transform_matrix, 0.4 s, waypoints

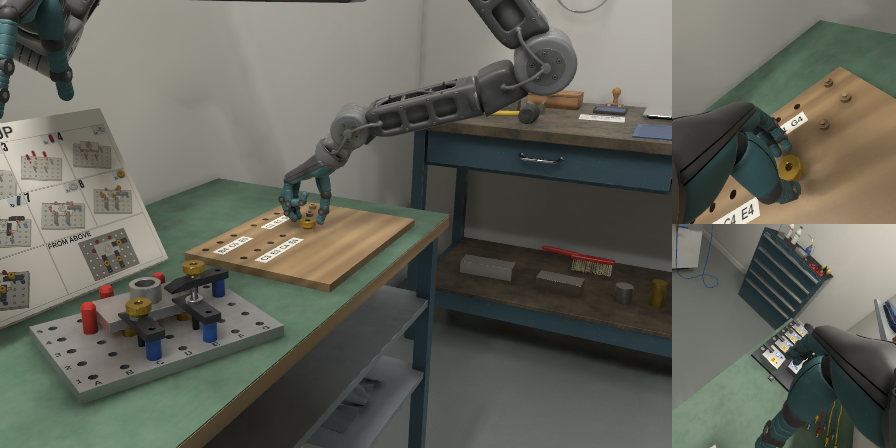R 634 -48 370, 0 0 -100, 100 0 0, 96, tips 15 -12 123, 21 106 124, 4 106 125, -13 107 122. L -54 44 40, 1 1 -100, 24 97 1, 40, tips 15 -19 124, 24 -74 125, 7 -74 125, -10 -40 66. Base. Camera 1220 391 471, -92 -21 -32, -22 97 1
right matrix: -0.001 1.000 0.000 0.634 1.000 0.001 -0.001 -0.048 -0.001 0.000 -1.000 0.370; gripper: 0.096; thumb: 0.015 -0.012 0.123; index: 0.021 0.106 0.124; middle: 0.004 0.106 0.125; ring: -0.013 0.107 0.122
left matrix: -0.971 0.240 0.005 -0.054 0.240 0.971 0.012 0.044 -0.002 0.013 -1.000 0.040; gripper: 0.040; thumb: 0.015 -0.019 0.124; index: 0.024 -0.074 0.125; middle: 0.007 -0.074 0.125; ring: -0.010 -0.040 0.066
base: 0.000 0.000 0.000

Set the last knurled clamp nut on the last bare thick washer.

left matrix: -0.971 0.240 0.006 -0.054 0.240 0.971 0.011 0.044 -0.003 0.012 -1.000 0.032; gripper: 0.027; thumb: 0.015 -0.025 0.124; index: 0.024 -0.066 0.125; middle: 0.007 -0.068 0.125
